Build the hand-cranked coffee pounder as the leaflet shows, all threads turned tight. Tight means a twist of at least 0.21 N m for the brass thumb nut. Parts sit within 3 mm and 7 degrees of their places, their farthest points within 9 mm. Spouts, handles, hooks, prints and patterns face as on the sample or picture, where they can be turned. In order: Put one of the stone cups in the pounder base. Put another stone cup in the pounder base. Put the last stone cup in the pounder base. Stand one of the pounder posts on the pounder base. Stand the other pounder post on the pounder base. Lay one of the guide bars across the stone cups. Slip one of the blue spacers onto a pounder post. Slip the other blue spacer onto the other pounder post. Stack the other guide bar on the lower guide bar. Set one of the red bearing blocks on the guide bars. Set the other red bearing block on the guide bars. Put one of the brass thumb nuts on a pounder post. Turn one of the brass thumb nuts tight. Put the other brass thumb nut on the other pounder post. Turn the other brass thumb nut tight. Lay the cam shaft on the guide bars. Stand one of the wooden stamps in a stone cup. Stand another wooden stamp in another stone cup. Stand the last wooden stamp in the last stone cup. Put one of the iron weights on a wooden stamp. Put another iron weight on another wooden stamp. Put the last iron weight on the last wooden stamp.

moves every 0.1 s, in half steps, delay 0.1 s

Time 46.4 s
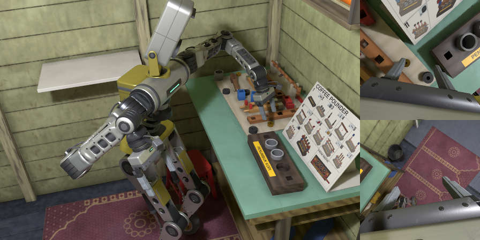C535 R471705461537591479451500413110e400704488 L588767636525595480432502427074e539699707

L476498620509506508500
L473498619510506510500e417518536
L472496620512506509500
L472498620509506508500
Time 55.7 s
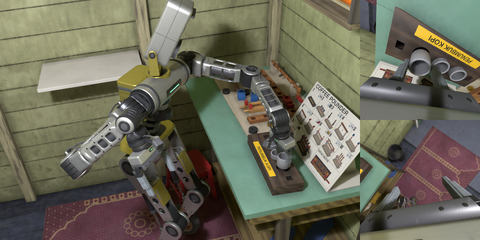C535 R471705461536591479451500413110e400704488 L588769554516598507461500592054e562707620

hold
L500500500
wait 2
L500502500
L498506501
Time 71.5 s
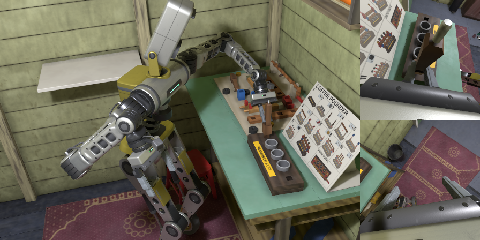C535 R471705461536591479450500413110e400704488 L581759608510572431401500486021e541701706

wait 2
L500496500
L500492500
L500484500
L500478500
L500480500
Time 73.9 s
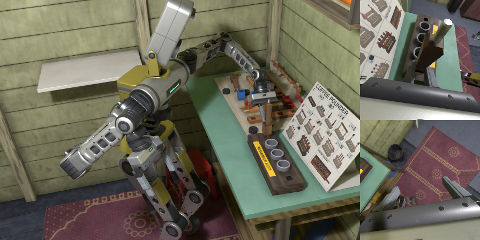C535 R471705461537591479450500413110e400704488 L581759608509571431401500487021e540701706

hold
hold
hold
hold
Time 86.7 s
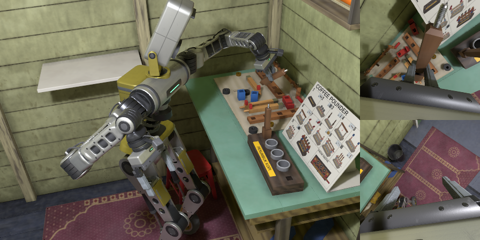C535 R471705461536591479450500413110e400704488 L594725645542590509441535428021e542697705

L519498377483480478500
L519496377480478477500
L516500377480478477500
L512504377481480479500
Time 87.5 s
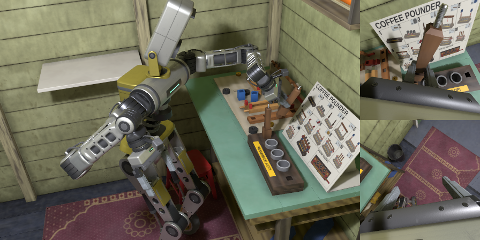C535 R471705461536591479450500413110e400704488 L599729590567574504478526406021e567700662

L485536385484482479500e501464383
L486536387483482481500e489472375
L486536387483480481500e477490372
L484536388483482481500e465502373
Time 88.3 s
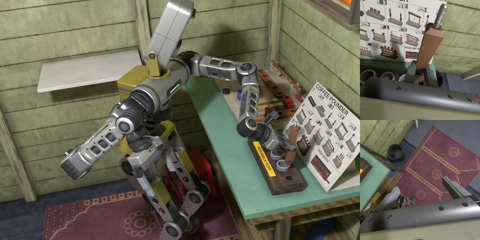C535 R471705461536591479450500413110e400704488 L592745542585552510510503401021e556697608

L496540472495496496500
L500536490497498500500
L502526499
L500516500
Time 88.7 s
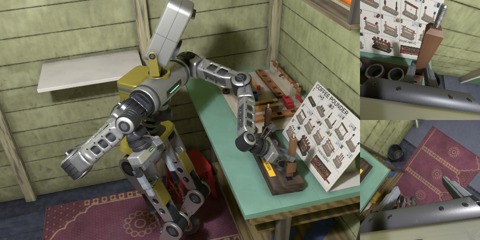C535 R471705461536591479450500413110e400704488 L591754537586550511513500401021e549704599

L500508500
hold
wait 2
L500500503
hold
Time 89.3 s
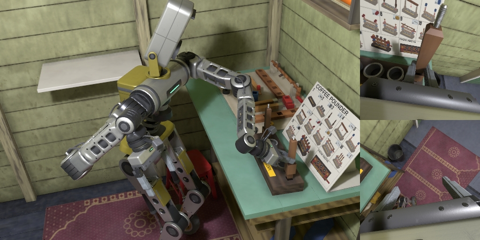C535 R471705461536591479450500413110e400704488 L591755537586550511513500401021e549705599

L502504503502500499500
L501508502
L500514500
L500516500
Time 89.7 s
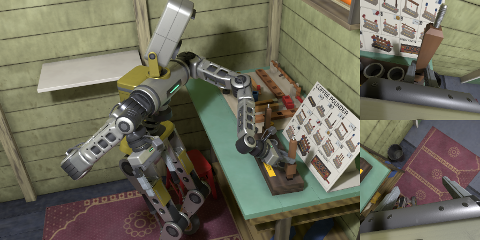C535 R471705461536591479450500413110e400704488 L592756537586550512513500401021e549706599

L500518500
L500520500
L500526500500500500500
L501534502
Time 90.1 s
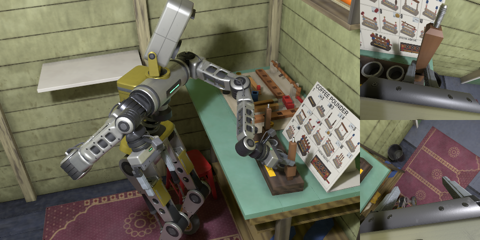C535 R471705461537591479450500413110e400704488 L592758537586549512513500401021e548707598

L501542502
L501552502
L503554500
L504548502
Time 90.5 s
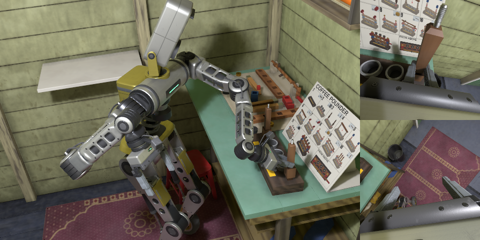C535 R471705462537591479450500413110e400704488 L591761537588547512514499401021e547710597

L502534503
L501522502
L501514502
L501510502
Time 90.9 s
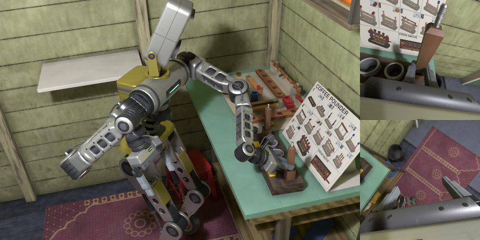C535 R471705462537591479450500413110e400704488 L591764537587547512514499401021e547711597

L501508502
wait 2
L501510502
L501514502
L501520502
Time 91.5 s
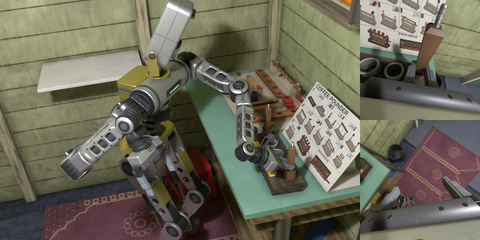C535 R471705461537591479450500413110e400704488 L592764537587548512513500401021e547711597

L501528502
L501534502
L501540502
L501540502
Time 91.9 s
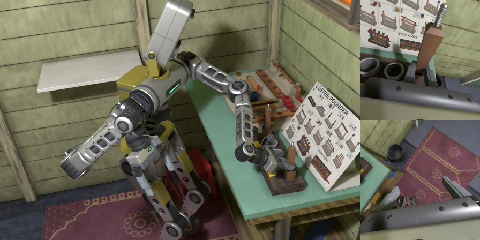C535 R471705462537591479450500413110e400704488 L592764537587547512514499401021e546712597

L501534502
L500524503
L500516503
L498508501
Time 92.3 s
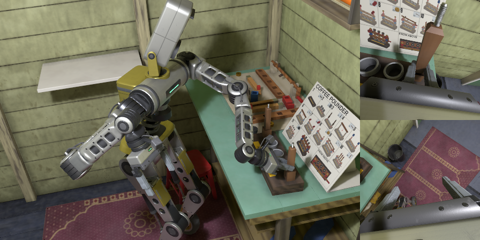C535 R471705462537591479450500413110e400704488 L592765537588547512514500401021e546712597

L498502501
L498500501
hold
hold
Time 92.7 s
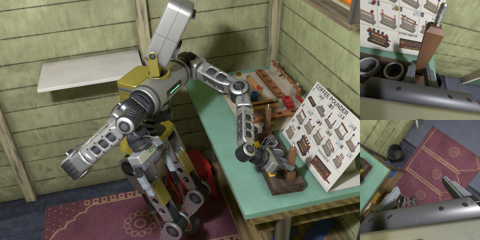C535 R471705461536591479450500413110e400704488 L592765537587548511513500401021e547711598

L497500502500500503510
hold
hold
hold
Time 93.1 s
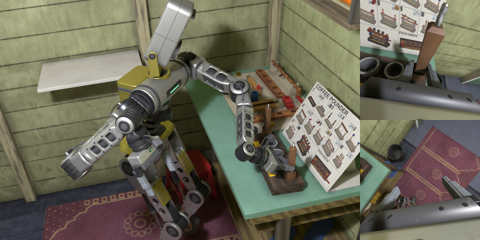C535 R471705461536591479450500413110e400704488 L592765537587549511513500401031e547711598

L500494497
L500482500
L500464500
L500446500
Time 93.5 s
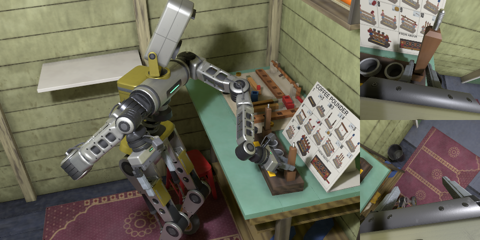C535 R471705461536591479450500413110e400704488 L592763537586549511513500401031e548710598

L500430500
L500418500
L501414502
L500414503
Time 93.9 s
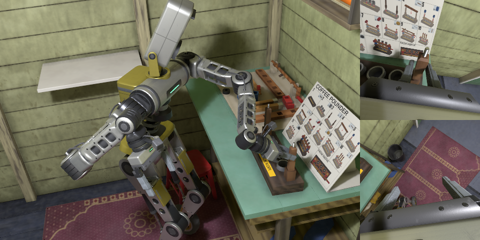C535 R471705461536591479450500413110e400704488 L592748537586550511513500401031e550701600

L501420514500498503500
L506430534500498507500
L512446561500498513535
L514464587496498518500
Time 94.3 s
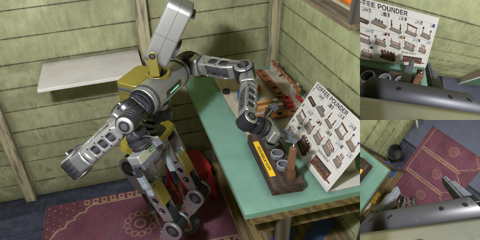C535 R471705461537591479450500413110e400704488 L592730541585552512514500401031e554691605

L516474606496498521500
L516480616497498522500
L517484621496498524500
L518490622496498524500e520492631
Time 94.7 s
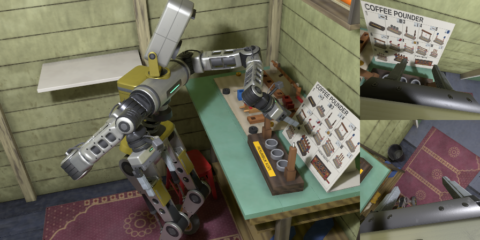C535 R471705461537591479451500413110e400704488 L595723563576564511515500401066e564685628

L517496623497498525500e508496628
L516500622497498525500e497506624
L517504621497498525500e486512619
L517506621497498525500e477514614
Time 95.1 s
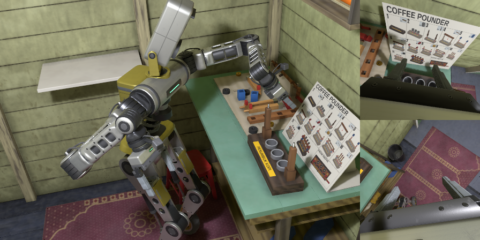C535 R471705461537591479451500413110e400704488 L599722586564576509515499401066e566685657

L514508620497498525500e467514608
L515514617497498522500
L516528612497498522500
L514546603496498521500
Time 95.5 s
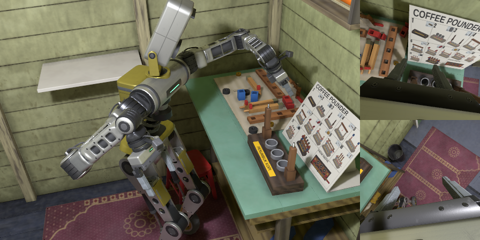C535 R471705461537591479451500413110e400704488 L602723613549587507517499401066e559688681

L514566593496498518500
L510582585498498517500
L511592583499498516500
L511594580499498516500
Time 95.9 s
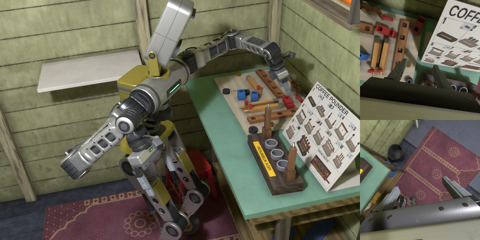C535 R471705461537591479451500413110e400704488 L606737637534594505518499402066e550695696

L510592578498498517500
L510590575497500515500
L507582565499500511500
L504572548499498508500
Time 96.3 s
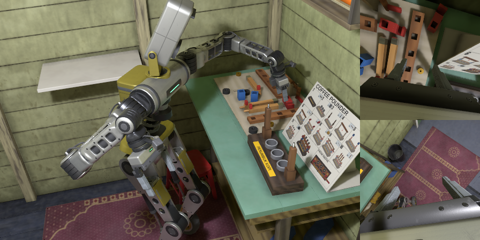C535 R471705461537591479451500413110e400704488 L608755653523597504519500402066e544699702

L502560529499500506500
L503546513
L502532503500500500500
L500522500
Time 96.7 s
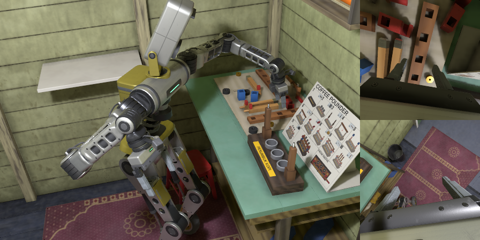C535 R471705461537591479450500413110e400704488 L609770662517598503519500402066e544701703

L499512498
hold
hold
hold
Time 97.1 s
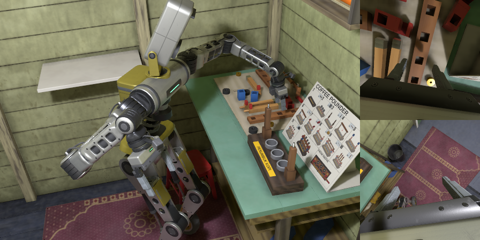C535 R471705461536591479450500413110e400704488 L609775662517598503519500402066e544702703

L500510500
L501522502
L501536502
L502546499e513500490
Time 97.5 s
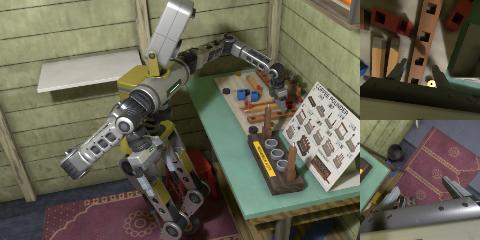C535 R471705461536591479450500413110e400704488 L609778662517598503519500402066e544702702

L500548500e513502487
L503540500
L500530500
L500516500
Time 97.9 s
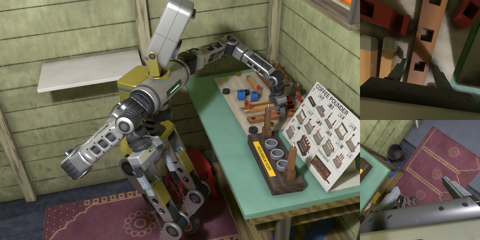C535 R471705461536591479450500413110e400704488 L609788662517598503519500402066e547703700

L498506501
hold
hold
L500500500500498500460
L500500500500498500460
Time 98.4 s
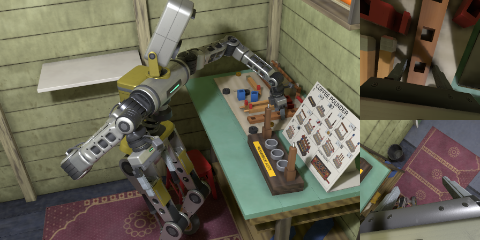C535 R471705461536591479450500413110e400704488 L609789662517598503519500402066e547704699

L500500500500500500460
hold
hold
hold
L500500500500500500460
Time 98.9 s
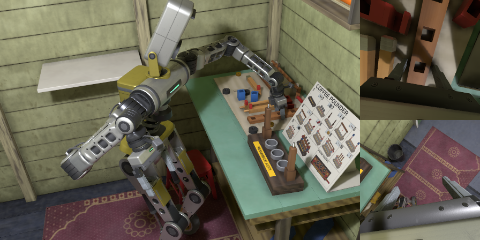C535 R471705461536591479450500413110e400704488 L609789662517598503520500402051e547704699

L500500500500500500490
L500500500500500500490
L500500500500500500490
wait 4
L499488498
L496472498500502500500
L485450494500506500500
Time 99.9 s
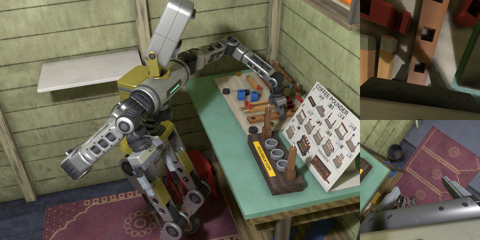C535 R471705461536591479450500413110e400704488 L609789662517598504520500402047e547704699

L471430485500510500500
L454414477500516500500
L441406472500520500500
L431402470500524500500
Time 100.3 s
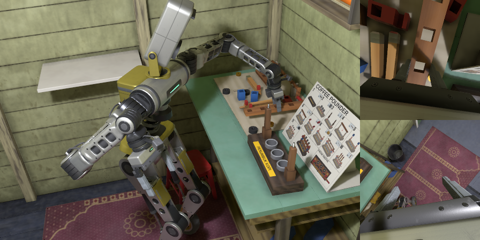C535 R471705461536591479450500413110e400704488 L603774659518598502512500401047e542701705

L429402467498526501500
L428402465500524503500
L428402465501524502500
L428404465500526500500
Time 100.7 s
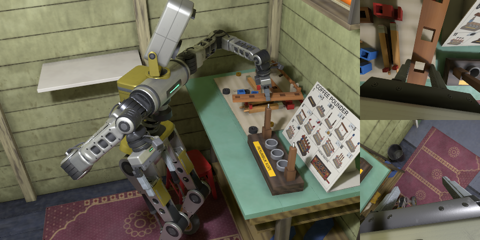C535 R471705461536591479450500413110e400704488 L589755653518598499496499400047e534699710

L429408464500526500500
L436420453500530503500
L445438442500534503500
L457460427500540500500
